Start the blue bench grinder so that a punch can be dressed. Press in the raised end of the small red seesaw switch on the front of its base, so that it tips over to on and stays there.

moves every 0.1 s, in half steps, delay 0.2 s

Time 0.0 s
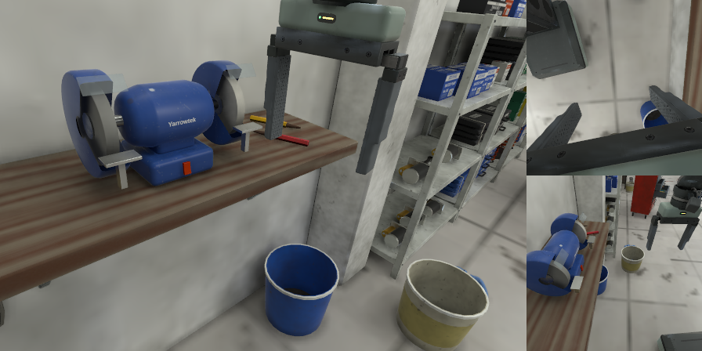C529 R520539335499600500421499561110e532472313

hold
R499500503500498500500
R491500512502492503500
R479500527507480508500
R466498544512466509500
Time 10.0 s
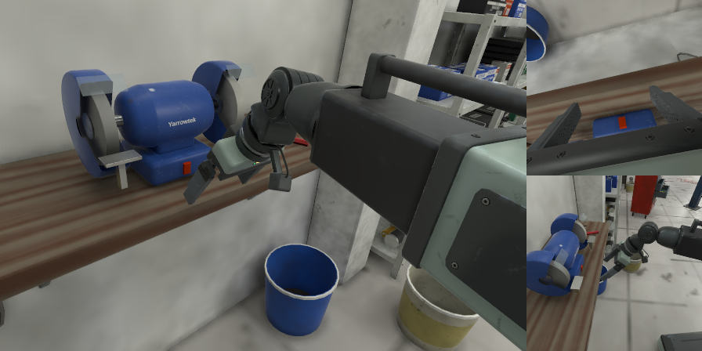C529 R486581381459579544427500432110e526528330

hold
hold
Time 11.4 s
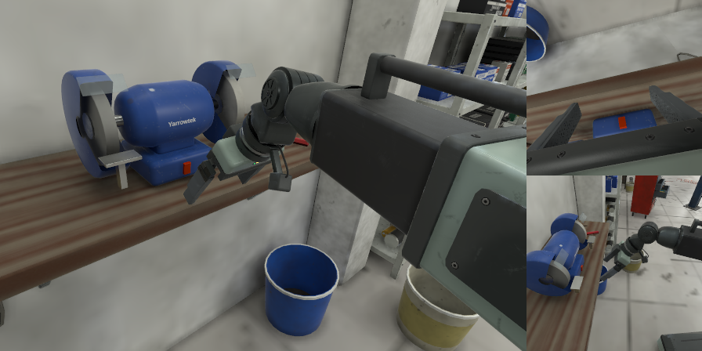C529 R486581381459579544427500432110e526528330

hold
hold
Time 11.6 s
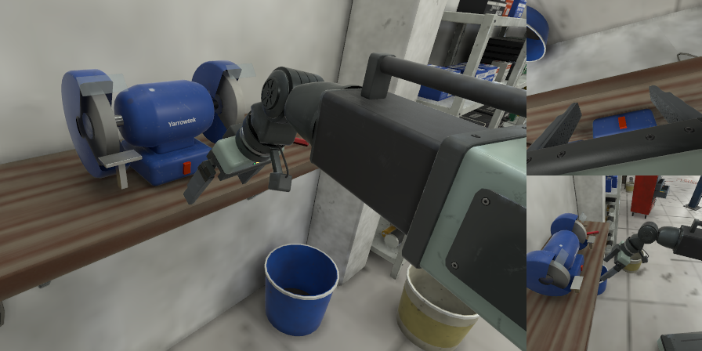C529 R486581381459579544427500432110e526528330

hold
hold
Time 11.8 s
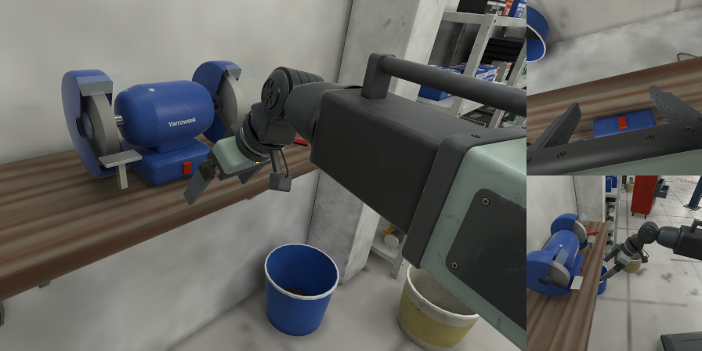C529 R486581381459579545427500432110e526528330

hold
hold
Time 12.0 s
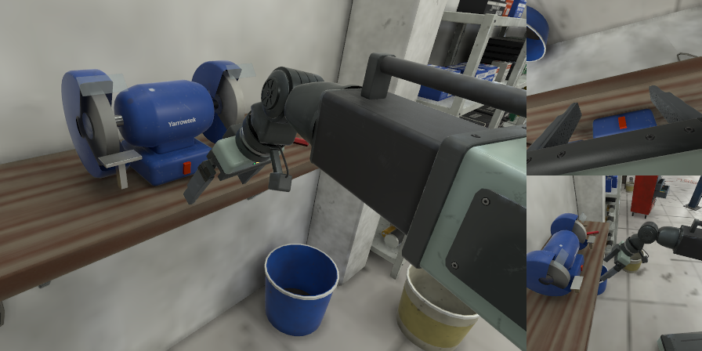C529 R486581381459579544427500432110e526528330

hold
hold
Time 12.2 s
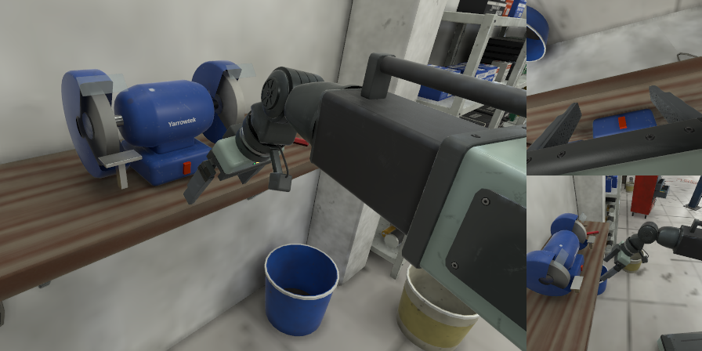C529 R486581381459579544427500432110e526528330

hold
hold
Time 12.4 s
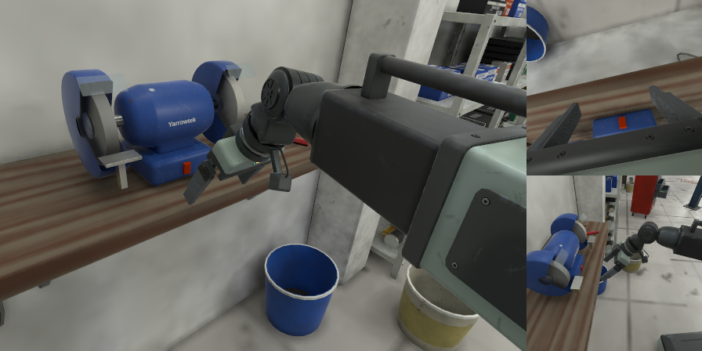C529 R486581381459579544427500432110e526528330

done
